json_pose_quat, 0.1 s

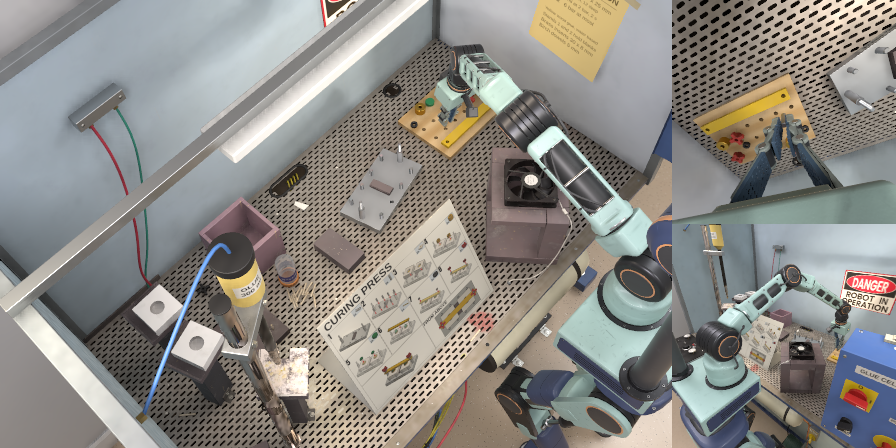R 691 -183 111, 22 -4 -98, 16 99 0, 9. Base. Camera -116 819 1746, 42 -30 -86, -70 -71 -9
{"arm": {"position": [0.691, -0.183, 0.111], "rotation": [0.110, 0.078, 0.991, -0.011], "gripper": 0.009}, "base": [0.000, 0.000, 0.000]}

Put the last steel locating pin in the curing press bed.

{"arm": {"gripper": 0.000}, "base": [-0.001, 0.003, 0.000]}
